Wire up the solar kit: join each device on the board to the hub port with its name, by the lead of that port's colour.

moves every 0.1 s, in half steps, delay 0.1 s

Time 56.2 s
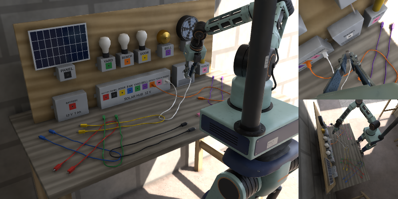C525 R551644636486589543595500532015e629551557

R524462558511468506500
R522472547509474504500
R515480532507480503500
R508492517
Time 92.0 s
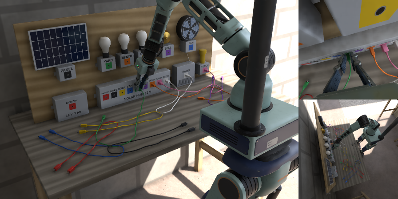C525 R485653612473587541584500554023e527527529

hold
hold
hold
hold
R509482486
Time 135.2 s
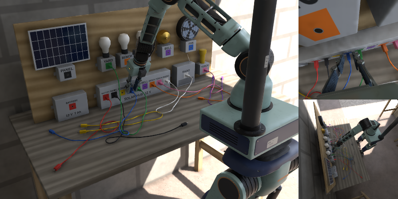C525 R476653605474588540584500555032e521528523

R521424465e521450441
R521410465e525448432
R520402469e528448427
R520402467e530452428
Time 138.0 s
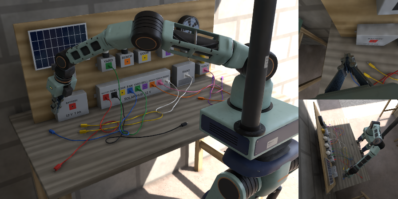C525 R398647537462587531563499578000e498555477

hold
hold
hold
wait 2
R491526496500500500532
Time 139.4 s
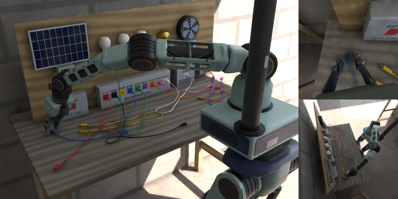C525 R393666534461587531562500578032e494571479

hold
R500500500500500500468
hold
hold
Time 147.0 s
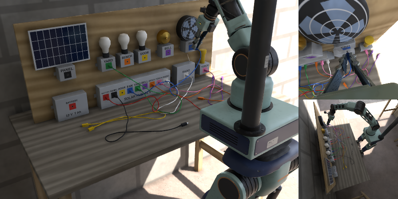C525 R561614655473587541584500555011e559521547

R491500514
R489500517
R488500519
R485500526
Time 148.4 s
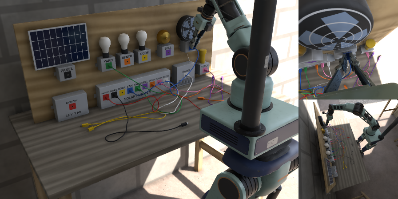C525 R559614659474588540584500554011e558524549

R498500500
hold
hold
hold
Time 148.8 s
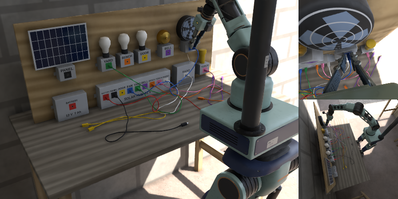C525 R559614659473587541584500554023e558524549

hold
hold
hold
R507480482500498500500
R506460460500496500468
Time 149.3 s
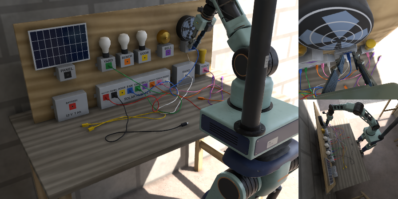C525 R559614658473587541584501554032e559522548

R483456436500490500500e495454446
R452468424500482500500e490454439
R428488425500478500500e488462443
R415504432500476500500
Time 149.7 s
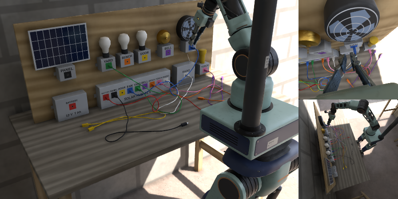C525 R553606644469587539578500562002e558512535

R408514437498474498500
R408514437498474498500
R409512435498474500500
R413510434500476502500
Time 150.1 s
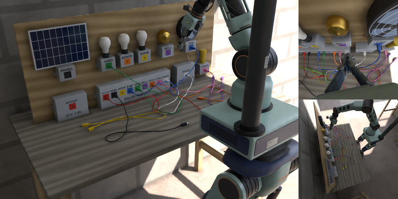C525 R534609630463587532565500576000e556508528

R415512432500476500500e488488470
R416512429498476500500e486490472
R416512429498476500500e489490474
R418512429500476500500e491492475
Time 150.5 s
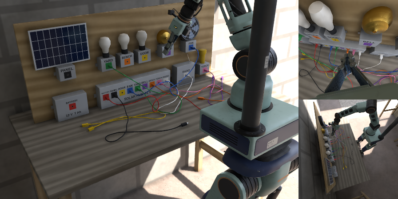C525 R515611615457587525551500586000e553505521

R416514429500474500500e490496480
R413512432500474502500e487500484
R412510438498476502500
R410508439498476500500
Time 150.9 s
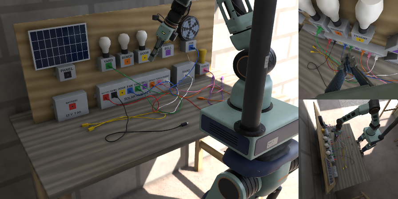C525 R497614599453587517534500594000e550505517

R410502439500474500500
R408492439500474500500
R410484441500476500500
R411480443500476502500e474506483
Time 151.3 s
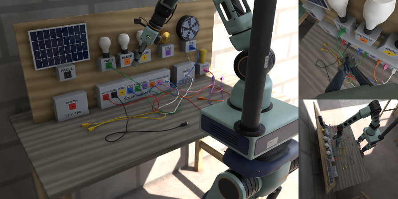C525 R477613586451587508515500599000e546506514

R412486440500476502500
R412498438498476502500
R410510439498476500500
R412522440500476500500
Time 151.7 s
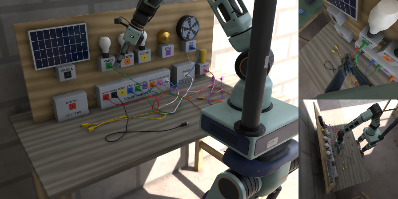C525 R458612572450587498497500600000e538509512

R415534442500478502500
R422548447500478502500e448538506
R432566457500482502500e445546511
R440582467500486502500e449552519
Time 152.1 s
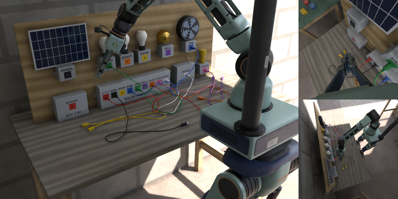C525 R440620560452587490480500598000e527518513

R451594479500488502500e452558526
R461596490500490502500e457560529
R474580493
R485558495500498502500
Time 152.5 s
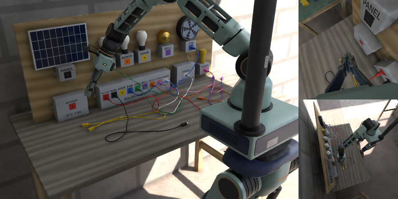C525 R430640555452587486472500596000e518530519

R493528497
R500510500500500500500
hold
R500500502
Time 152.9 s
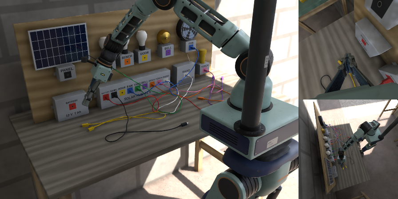C525 R428646554452587485471500596000e516533520

R500500500
hold
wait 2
R498526492500500500532
R497552484
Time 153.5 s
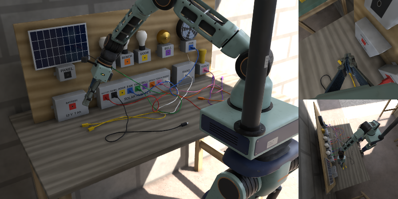C525 R428648554452586486471500596001e516533520

R498568478500498500500
R498568478
R499560486
R499546494e490526510
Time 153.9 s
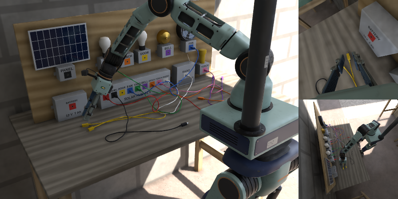C525 R428662550452587485470500595032e513540523

R499528496e493518506
R500516498e496510503
R500506500500500502500e498504502
hold
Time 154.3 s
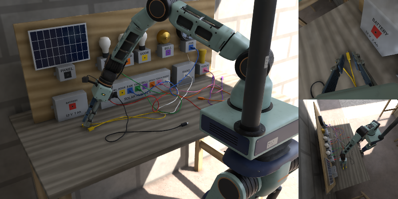C525 R428667549452586485470500595032e512543524

hold
R500500500500500500468
hold
hold
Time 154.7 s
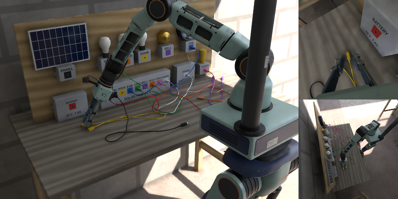C525 R428667549451586485470500595023e512543524

hold
hold
hold
hold
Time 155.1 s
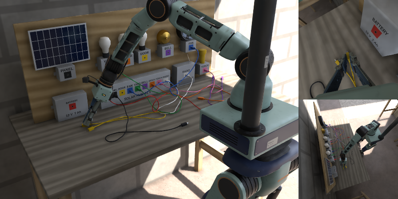C525 R428667549451586485470500595011e512543524

hold
R507474493500504500500
R515446485500506500500
R525420474500510500500
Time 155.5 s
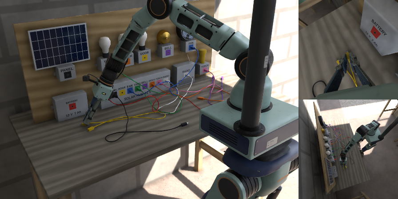C525 R429663548451586486472500596011e513541524

R533408471500514498500
R541402473498518498500
R553406479498526498500e556414435
R571424496500540498500
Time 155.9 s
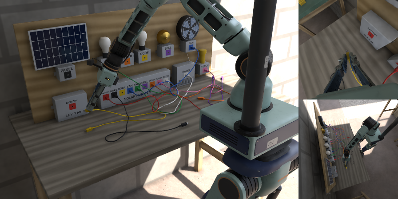C525 R438641542449586493487500599011e525519511

R586444513500552498500
R598472531500558498500
R601496545500562498500
R600506549500564498500
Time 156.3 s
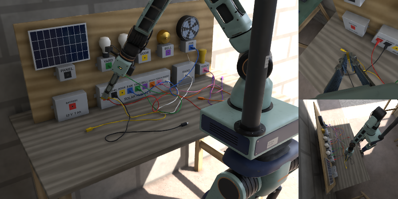C525 R455633547450586512523500597011e536508504

R599508553500564498500
R587510566500564498500
R570512582500560498500
R535508599500548498500
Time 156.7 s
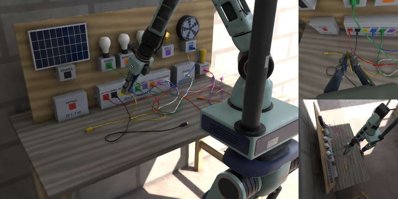C525 R476634563463586534569501573011e539505498

R504504611500536498500
R482504610502526498500e412564489
R468502603502518500500e424564509
R468500582502510502500e447552519
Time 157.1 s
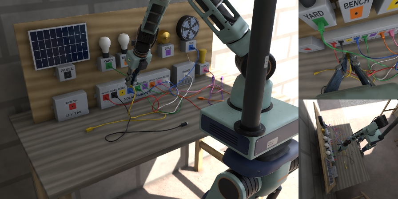C525 R473635586472587540582500557011e521518495

R477500560502506502500
R488498529
R496498509
hold
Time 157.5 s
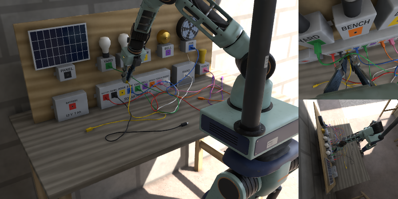C525 R470635594473586542584500555011e517523498

hold
hold
hold
hold
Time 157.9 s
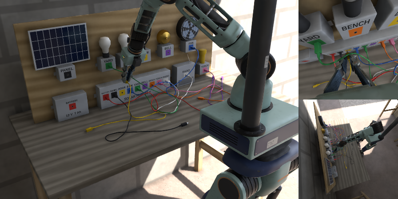C525 R470635593472586542584500555011e517523498

R498520502
R496542503
R496558503
R498562502
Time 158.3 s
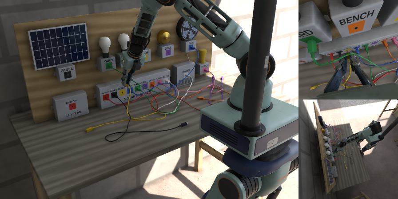C525 R469642594473586542584500555011e515526502

R498556502
R498544502
R496528503
R495514503
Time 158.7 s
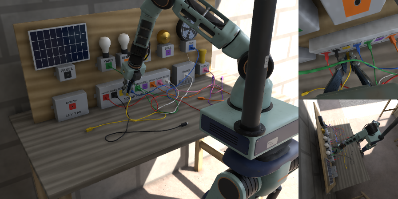C525 R469653595473586542584500555011e514529509

R493504507
R494502509e489514496
R493500514e487516495
R491500514e490514500
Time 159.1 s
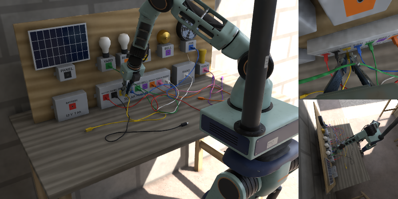C525 R468653597472587542584500555011e512532509

R489498518e490514502
R486500523e491516504
R482500530e491518508
R477500535e492516512
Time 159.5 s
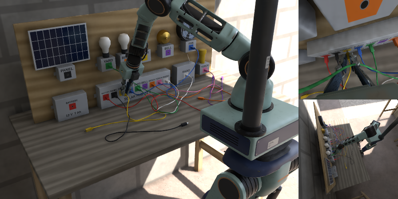C525 R467653598473588540584500555011e510535508

R481500528
R486500521
hold
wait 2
R492500512
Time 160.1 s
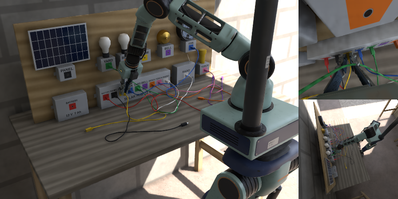C525 R466653599473588540584500555011e509536509

R498500502505502503521
R500500500
hold
hold
